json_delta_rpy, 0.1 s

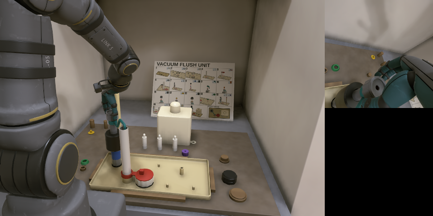R 434 16 222, -2 -1 -100, 76 65 -2, 43, tips 13 11 105, 18 67 105, 3 67 106. Base. Camera -222 -237 541, 91 12 -40, 13 -99 0

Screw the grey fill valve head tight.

{"arm": {"position": {"x": 0.2, "y": -0.4, "z": 0.2}, "rotation": {"roll": -0.1, "pitch": -0.1, "yaw": 11.7}}}
